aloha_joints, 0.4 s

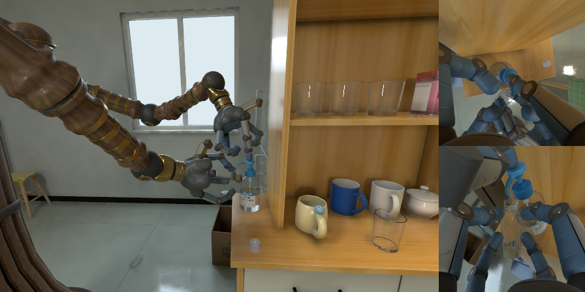R joints 17 95 -133 97 164 44 107, 847 92 98, 79 51 -35, -5 -52 -85, 49, tips 0 -34 178, 33 0 179, 1 35 179, -35 -1 179. L joints 31 64 -62 83 59 -78 170, 902 96 182, 42 -35 -84, 52 -66 54, 15, tips 0 0 179, 34 0 132, 0 -34 132, -34 0 132. Torso joints 383. Camera 860 -563 372, -8 97 -23, 100 7 -2
[0.536, 1.119, -1.090, 1.447, 1.023, -1.353, 2.962, 0.07, 0.000, 0.000, 0.179, 0.034, 0.000, 0.132, 0.000, -0.034, 0.132, -0.034, 0.000, 0.132, 0.291, 1.653, -2.314, 1.693, 2.865, 0.771, 1.861, 0.25, 0.000, -0.034, 0.178, 0.033, 0.000, 0.179, 0.001, 0.035, 0.179, -0.035, -0.001, 0.179, 0.383]

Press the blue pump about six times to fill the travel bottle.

[0.533, 1.092, -1.098, 1.427, 1.003, -1.331, 2.944, 0.08, 0.000, 0.000, 0.178, 0.034, 0.000, 0.132, 0.000, -0.035, 0.133, -0.035, 0.000, 0.132, 0.290, 1.650, -2.314, 1.686, 2.864, 0.766, 1.862, 0.18, 0.000, -0.030, 0.177, 0.030, -0.001, 0.177, -0.001, 0.029, 0.177, -0.027, 0.002, 0.176, 0.382]
